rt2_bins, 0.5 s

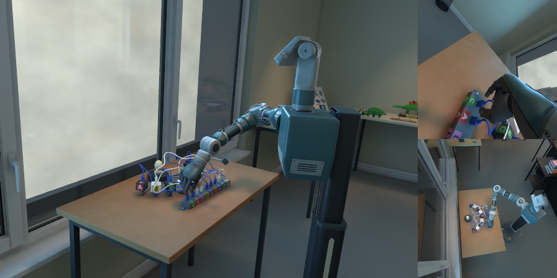R 449 -210 72, 18 -10 -98, 48 88 0, 14, tips 15 26 124, 15 67 125, 6 44 74, -10 41 66, -21 39 59. Base. Camera 281 1247 714, 6 -96 -26, -99 -8 7

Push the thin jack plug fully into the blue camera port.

0 131 126 127 128 128 128 225 128 131 128 128 126 128 128 128 128 128 128 128 128 128 128 128 128 128
